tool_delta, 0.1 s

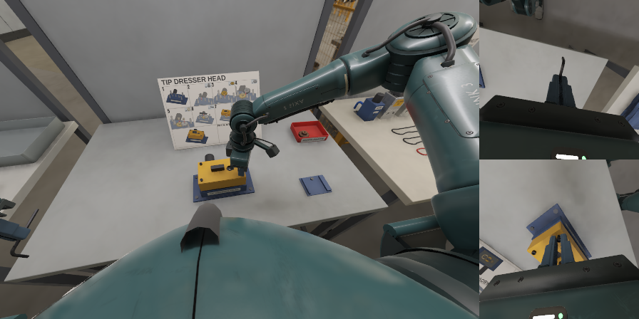R 7 428 311, -1 100 0, -20 0 -98, 8. L -459 350 94, 0 100 0, -98 0 -18, 4. Base. Head -10 50. Camera 1398, 0 77 64, 100 0 0

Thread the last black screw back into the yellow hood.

R500501505500500500492 L500500500500500500497 B500500500 E500500
